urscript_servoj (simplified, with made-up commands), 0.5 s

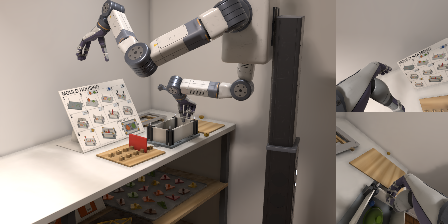R joints 2 -1 -1 91 -38 -102 102, 410 -317 79, 0 -1 -100, -27 -96 1, 1, tips 15 38 123, 24 54 125, 6 54 125, -10 43 56, -22 42 51. L joints 59 16 -39 87 27 -94 34, 671 100 427, 0 0 -100, -100 5 0, 96, tips 15 12 123, 21 -106 124, 4 -106 125, -13 -107 122, -28 -104 102. Torso joints 915. Base. Camera -283 1721 666, 35 -90 -25, -93 -36 0
right: servoj([0.0382, -0.0206, -0.0223, 1.5808, -0.6646, -1.7846, 1.7759])
right: rq_move(251)
right: set_thumb([0.015, 0.038, 0.123])
right: set_index([0.024, 0.054, 0.125])
right: set_middle([0.006, 0.054, 0.125])
right: set_ring([-0.010, 0.043, 0.056])
right: set_little([-0.022, 0.042, 0.051])
left: servoj([1.0302, 0.2718, -0.6862, 1.5113, 0.4697, -1.6337, 0.5997])
left: rq_move(0)
left: set_thumb([0.015, 0.012, 0.123])
left: set_index([0.021, -0.106, 0.124])
left: set_middle([0.004, -0.106, 0.125])
left: set_ring([-0.013, -0.107, 0.122])
left: set_little([-0.028, -0.104, 0.102])
set_torso([0.915])
set_base([0.000, 0.000, 0.0000])

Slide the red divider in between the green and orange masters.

right: rq_move(224)
right: set_thumb([0.015, 0.034, 0.123])
right: set_index([0.024, 0.061, 0.125])
right: set_middle([0.006, 0.060, 0.125])
right: set_ring([-0.010, 0.043, 0.059])
right: set_little([-0.022, 0.041, 0.054])
set_base([0.000, 0.000, -0.0001])
